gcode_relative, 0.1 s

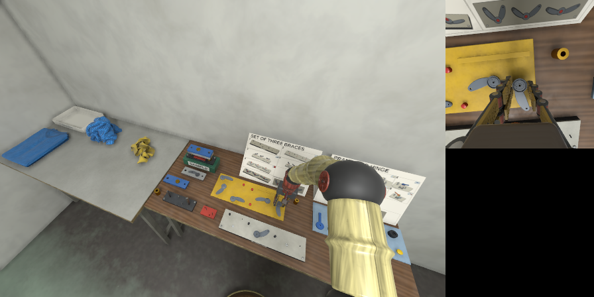R 585 251 50, 1 0 -100, 23 -97 0, 32. Base. Camera 44 245 975, 54 41 -74, 61 -79 0

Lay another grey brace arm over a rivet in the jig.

G91 G1 X-11.6 Y-8.9 Z9.6 A0.2 B-0.2 C7.0 S0.0
